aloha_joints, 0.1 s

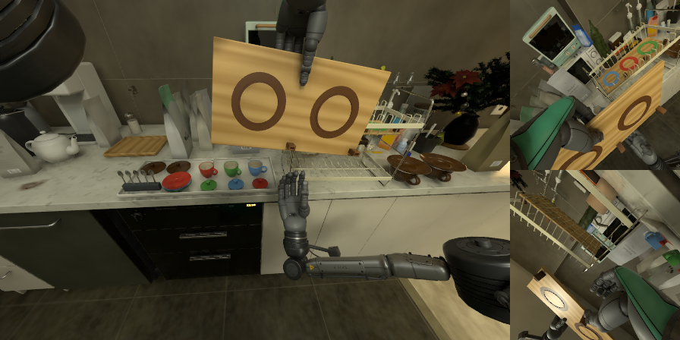R joints 66 36 -108 98 -79 -101 -59, 482 -123 189, 14 0 99, 99 -1 -14, 33, tips 15 23 124, 22 71 126, 4 71 125, -13 72 122, -28 74 109. L joints 134 -3 -91 51 100 -93 51, 517 -94 422, -14 0 -99, -99 7 14, 2, tips 15 -37 125, 20 -55 125, 5 -53 125, -12 -50 118, -27 -55 108. Torso joints 261. Base. Head 0 30. Camera 138 0 471, 81 0 -59, 0 -100 0
[2.346, -0.055, -1.593, 0.889, 1.739, -1.620, 0.895, 0.02, 0.015, -0.037, 0.125, 0.020, -0.055, 0.125, 0.005, -0.053, 0.125, -0.012, -0.050, 0.118, -0.027, -0.055, 0.108, 1.151, 0.625, -1.888, 1.703, -1.382, -1.760, -1.034, 0.35, 0.015, 0.023, 0.124, 0.022, 0.071, 0.126, 0.004, 0.071, 0.125, -0.013, 0.072, 0.122, -0.028, 0.074, 0.109, 0.261, 0.000, 0.000, 0.000, 0.001, 0.519]

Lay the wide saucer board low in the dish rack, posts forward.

[2.348, -0.053, -1.591, 0.890, 1.740, -1.622, 0.895, 0.00, 0.017, -0.066, 0.112, 0.020, -0.040, 0.118, 0.005, -0.045, 0.121, -0.011, -0.047, 0.117, -0.027, -0.055, 0.108, 1.169, 0.626, -1.867, 1.739, -1.367, -1.742, -1.027, 0.35, 0.015, 0.022, 0.124, 0.022, 0.071, 0.126, 0.004, 0.071, 0.125, -0.013, 0.072, 0.122, -0.028, 0.074, 0.109, 0.262, 0.000, 0.000, 0.000, 0.002, 0.521]
